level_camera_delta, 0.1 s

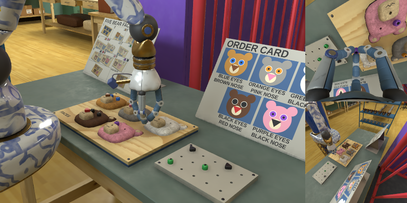R -19 389 817, 1 100 -1, 16 1 99, 9, tips 0 -12 146, 11 7 146, -11 6 146. Base. Camera 488, 0 38 92, 100 0 0

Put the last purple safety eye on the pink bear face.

R459506536500500501491t500514492i483490489m517490489 B500500500
